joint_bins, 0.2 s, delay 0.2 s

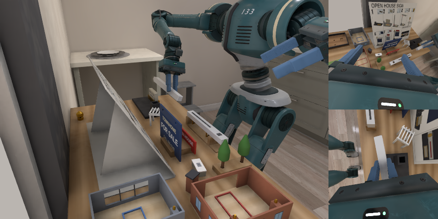R joints 95 44 -111 128 -110 46 -10, 374 -50 101, 19 46 -87, 95 11 28, 21. L joints -21 56 64 118 -75 86 -23, 356 431 302, 69 -48 -54, -55 -84 3, 110. Torso joints 437. Base. Camera 722 765 394, -33 -86 -40, -93 36 -1

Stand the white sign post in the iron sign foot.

135 122 128 132 116 139 121 0 128 128 128 128 128 128 128 255 128 128 128 128
